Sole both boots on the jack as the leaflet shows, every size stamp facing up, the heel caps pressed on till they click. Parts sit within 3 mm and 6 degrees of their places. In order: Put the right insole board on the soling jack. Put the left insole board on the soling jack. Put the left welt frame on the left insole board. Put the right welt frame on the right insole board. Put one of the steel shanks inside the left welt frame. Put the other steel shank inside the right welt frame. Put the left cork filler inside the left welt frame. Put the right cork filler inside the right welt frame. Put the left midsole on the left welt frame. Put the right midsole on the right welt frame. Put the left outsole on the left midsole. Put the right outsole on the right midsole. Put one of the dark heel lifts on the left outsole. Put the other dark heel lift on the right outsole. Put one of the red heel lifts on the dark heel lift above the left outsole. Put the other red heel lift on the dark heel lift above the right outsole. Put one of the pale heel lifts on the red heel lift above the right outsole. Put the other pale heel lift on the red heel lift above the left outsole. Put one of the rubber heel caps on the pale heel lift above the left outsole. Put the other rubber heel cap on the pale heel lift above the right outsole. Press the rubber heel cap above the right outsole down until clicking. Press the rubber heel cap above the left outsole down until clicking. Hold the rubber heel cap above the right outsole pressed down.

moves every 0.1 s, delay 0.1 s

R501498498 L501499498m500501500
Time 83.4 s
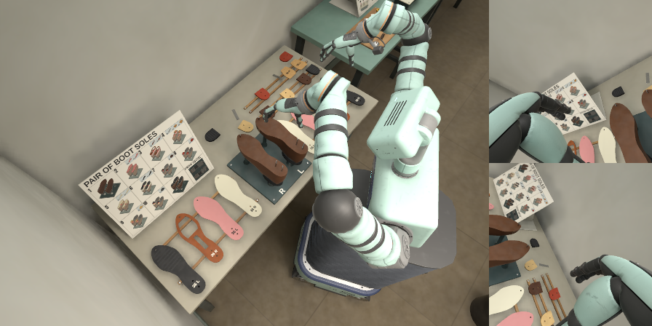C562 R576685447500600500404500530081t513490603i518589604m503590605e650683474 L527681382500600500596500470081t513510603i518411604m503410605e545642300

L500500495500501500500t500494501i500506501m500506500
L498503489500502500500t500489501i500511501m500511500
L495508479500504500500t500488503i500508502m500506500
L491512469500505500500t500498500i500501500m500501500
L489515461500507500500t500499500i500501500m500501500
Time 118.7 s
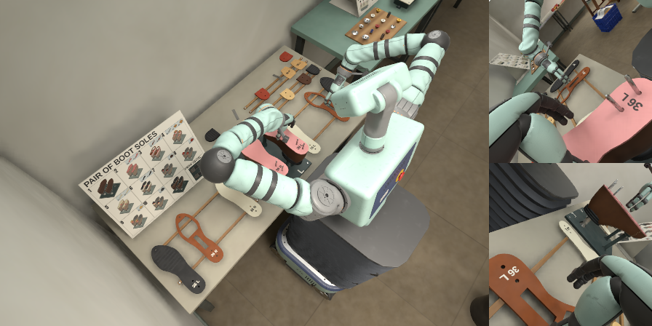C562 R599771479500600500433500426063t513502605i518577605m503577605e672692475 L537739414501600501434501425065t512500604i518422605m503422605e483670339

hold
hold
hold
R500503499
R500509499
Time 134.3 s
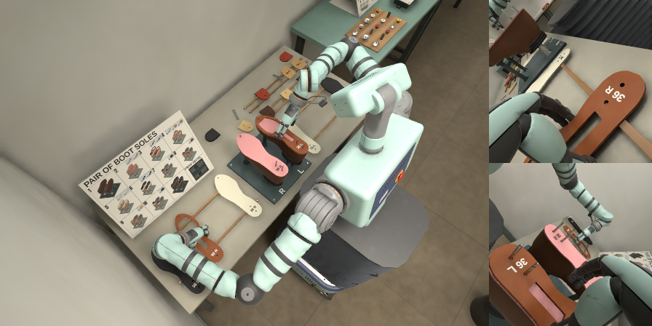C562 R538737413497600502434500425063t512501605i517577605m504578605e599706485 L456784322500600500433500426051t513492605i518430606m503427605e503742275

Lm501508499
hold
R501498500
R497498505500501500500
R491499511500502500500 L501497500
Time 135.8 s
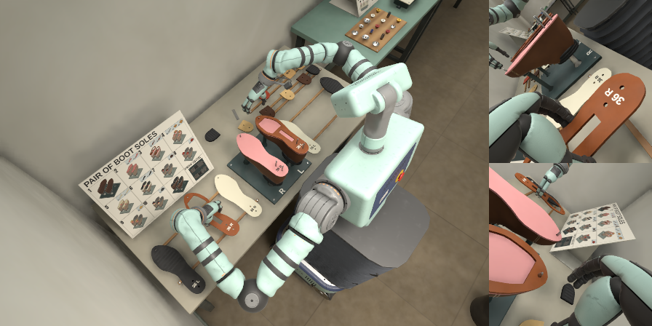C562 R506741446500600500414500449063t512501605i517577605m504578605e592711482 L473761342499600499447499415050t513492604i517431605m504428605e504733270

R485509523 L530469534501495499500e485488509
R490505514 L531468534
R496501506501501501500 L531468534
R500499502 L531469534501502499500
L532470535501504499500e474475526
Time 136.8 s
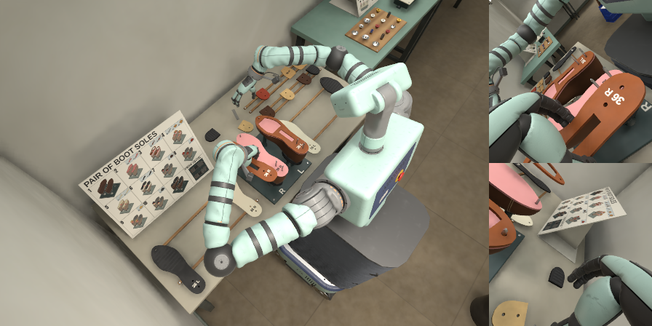C562 R499745455500600500413501451063t512501605i517577605m504578605e589713480 L505733378500600499441499419050t513492604i517431605m504428605e481712293

L523497523501507500500
L514503513
L507502505501502499500i501508499m499507499
hold
L501499500501500500500
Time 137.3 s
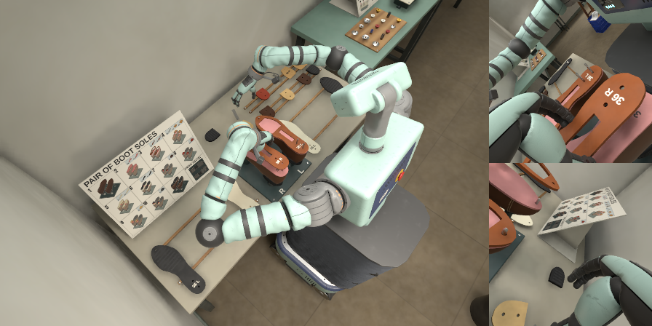C562 R499745455500600500413500451063t512501605i517577605m504578605e590713480 L515732389500600499433499426050t513492604i517431605m504428605e475715310

hold
hold
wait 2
R501498499
R501497498
hold
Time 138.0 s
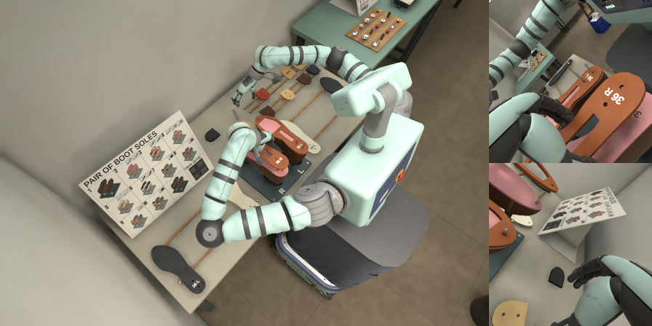C562 R499745455500600500413500451063t512501605i517577605m504578605e590713480 L515732389500600500433500426050t513492604i518431605m503428605e475716310

L501498499
R501499500
hold
L502501499
L504503498501500501500
L505503497
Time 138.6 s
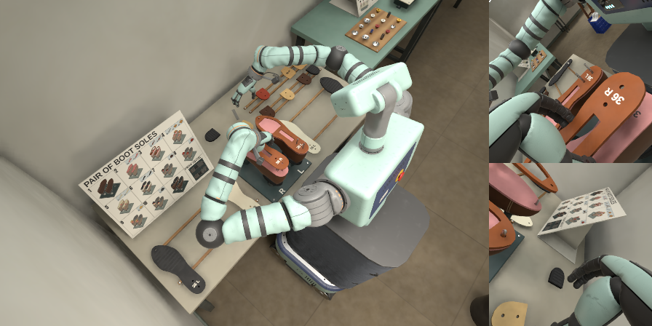C562 R499745455500600500413500451063t512501605i517577605m504578605e589713480 L515733388500600500433500426050t513492604i518431605m503428605e476716309

L503501498501500501500
hold
hold
hold
L502499501
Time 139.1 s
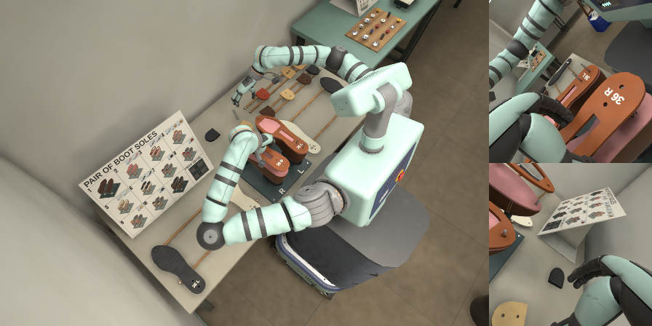C562 R499745455500600500413500451063t512501605i517577605m504578605e589713480 L516734388499600501433500426050t513492604i518431605m503428605e476717309

L502501501
L501503500501500500500
L501504499
L501503499
hold
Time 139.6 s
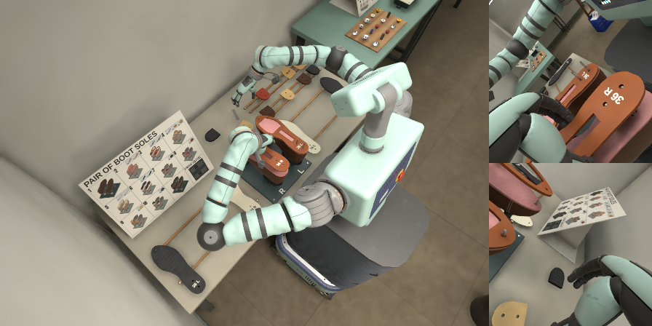C562 R499745455500600500413500451063t512501605i517577605m504578605e589713480 L516736388499600502433501426050t513492604i518431605m503428605e476719308

hold
L502499500
hold
hold
L501502500
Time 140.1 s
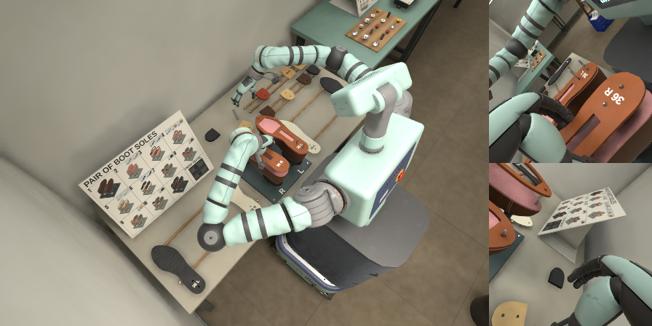C562 R499745455500600500413500451063t512501605i517577605m504578605e589713480 L516736388499600502433501426050t513492604i518431605m503428605e476719308

L501506500499501500500
L502507499
L501506499
L501504500
L502502500
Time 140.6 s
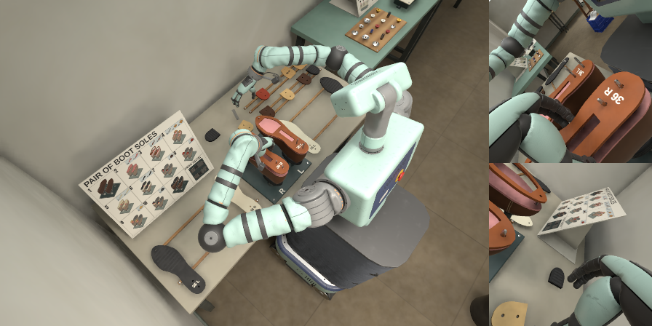C562 R499745455500600500413500451063t512501605i517577605m504578605e589713480 L516740388499600501432500426050t513492604i518431605m503428605e477721308

L502501500
L501500500
hold
L501499499500499500500
L501500499
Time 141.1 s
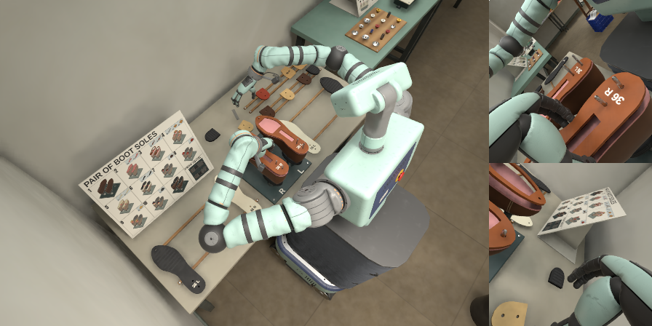C562 R499745455500600500413500451063t512501605i517577605m504578605e589713480 L516741388499600501432500426050t513492604i518431605m503428605e477722307

L501501500
L501503500
L501505500
L502503500
hold
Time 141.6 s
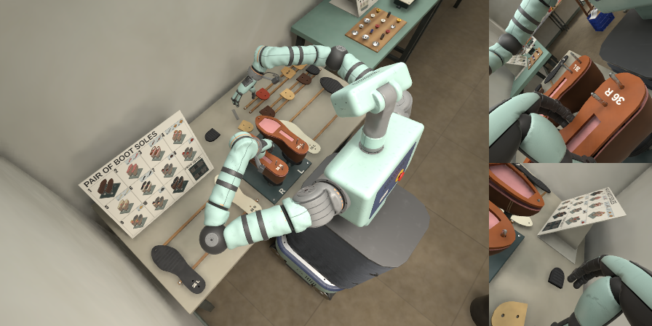C562 R499745455500600500413500451063t512501605i517577605m504578605e589713480 L516743388499600501433501426050t513492604i518431605m503428605e477723307

hold
Lt500488499i501506500m499506499
Lt500496500i500502500m500502500
Lt500501500i500499500m500499500
Lt500501500i500499500m500499500
Lt500501500i500498500m500498500
Lt500502500i500498500m500497500
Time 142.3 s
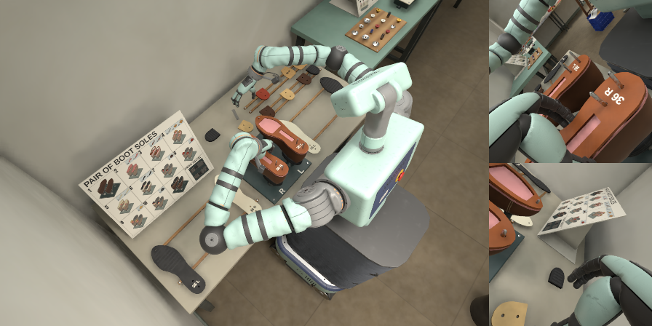C562 R499745455500600500413500451063t512501605i517577605m504578605e589713480 L516743388499600501433500426054t513494604i518430605m503427605e477723307

Lt500505500i500493500m500495500
Lt500504500
Lm500499500
hold
L501498500
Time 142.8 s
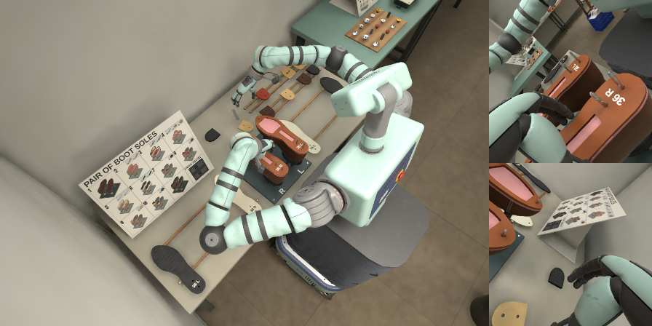C562 R499745455500600500413500451063t512501605i517577605m504578605e589713480 L516743388499600501433500426063t513498605i518423605m503422605e477723307

L501491499
L501484499
L500481499
L496483498
L485489495499498500500
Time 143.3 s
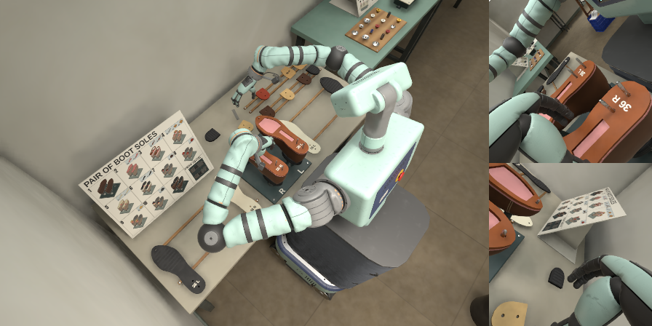C562 R499745455500600500413500451063t512501605i517577605m504578605e589713480 L515736388499600501433500426063t513499605i518423605m503423605e476718307

L473496492499496500500e504499484
L462503488500495500500
L454507486500495500500
L451510485500496500500
L451512486499497501500
